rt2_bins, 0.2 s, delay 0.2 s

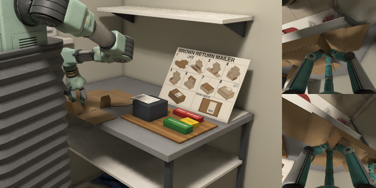R 441 31 63, 33 2 -94, 26 96 11, 0, tips 0 -9 146, 6 4 144, -4 5 146. L 503 239 64, 33 -6 -94, 2 100 -6, 0, tips 0 10 146, 5 -3 146, -5 -3 146. Base. Camera -701 -956 592, 82 48 -31, 51 -86 1

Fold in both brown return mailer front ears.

0 126 138 126 128 136 183 216 128 128 128 128 128 128 128 128 128 123 119 127 129 135 69 210 128 128 128 128 128 128 128 128 128 128 128 128
